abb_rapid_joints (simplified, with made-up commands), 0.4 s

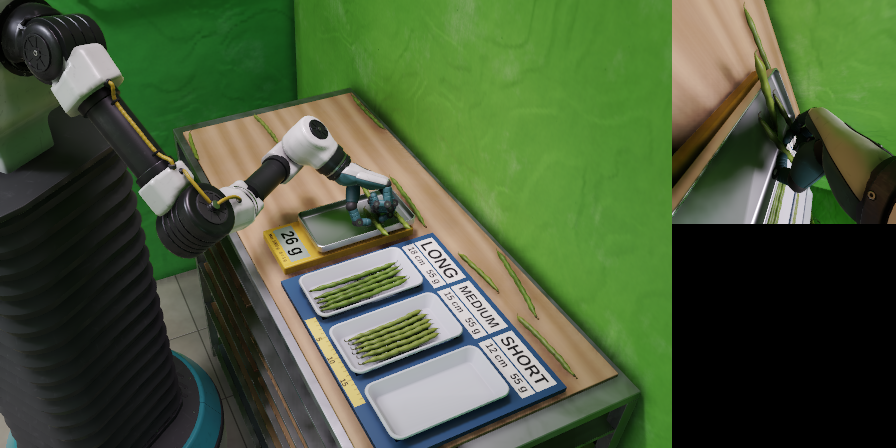R joints -16 49 101 -4 -80 42, 308 -594 54, -36 -47 -81, 80 -60 0, 8, tips 17 30 106, 18 61 108, 7 44 68, -10 41 61, -21 40 55. Torso joints 428. Base. Camera -656 -1059 966, 66 38 -65, 50 -86 0
MoveAbsJ [-16.3,48.7,101.3,-3.8,-79.5,42.4], v10, fine, tool0;
g_MoveTo 7.7;
Set_thumb [17.2,29.9,106.4];
Set_index [17.9,61.4,108.0];
Set_middle [6.8,43.7,68.2];
Set_ring [-9.6,41.0,61.0];
Set_little [-21.1,40.3,55.3];
Set_torso [427.7];
Set_base [0.0,0.0,0.0];

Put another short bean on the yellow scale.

MoveAbsJ [-16.8,50.0,102.4,-2.7,-80.4,43.0], v20, fine, tool0;
g_MoveTo 9.5;
Set_thumb [17.3,28.9,106.6];
Set_index [17.6,63.8,108.0];
Set_middle [5.8,43.6,73.9];
Set_ring [-9.5,41.0,64.1];
Set_little [-21.3,39.5,59.4];
Set_base [-0.1,-0.1,0.0];
